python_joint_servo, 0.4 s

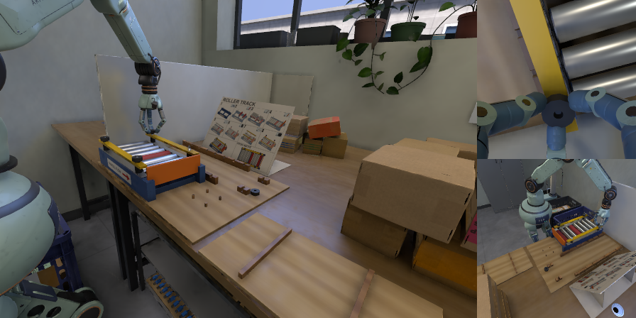R joints -33 40 85 -6 49 -97, 464 309 879, 0 -1 -100, -68 73 0, 23, tips 0 -18 146, 18 10 146, -17 10 146. Torso joints 263. Base. Camera 15 -581 1108, 71 62 -34, 67 -74 6
arm.servo_j([-0.571, 0.701, 1.476, -0.112, 0.850, -1.685])
arm.gripper.move(0.023)
arm.move_thumb(0.000, -0.018, 0.146)
arm.move_index(0.018, 0.010, 0.146)
arm.move_middle(-0.017, 0.010, 0.146)
torso.move(0.263)
base.move(0.000, 0.000, 0.000)

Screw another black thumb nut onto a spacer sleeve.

arm.servo_j([-0.573, 0.707, 1.472, -0.112, 0.854, -0.767])
arm.gripper.move(0.008)
arm.move_thumb(0.000, -0.009, 0.142)
arm.move_index(0.006, 0.003, 0.140)
arm.move_middle(-0.005, 0.004, 0.141)
